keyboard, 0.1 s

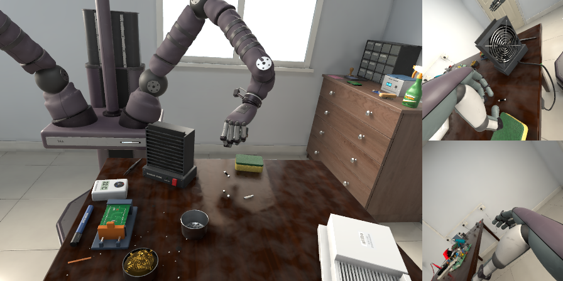R -647 308 482, 86 13 -49, -48 -10 -87, 114, tips 15 -24 137, 21 109 141, 4 109 141, -13 110 136, -28 111 118. L 100 402 814, -1 99 -12, 67 9 73, 11, tips 16 -23 121, 16 -61 122, 7 -35 80, -8 -32 70, -22 -32 63. Camera 486, 3 42 90, 100 -6 0

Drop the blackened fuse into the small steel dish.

L> f6 s3 i2 e4 x1
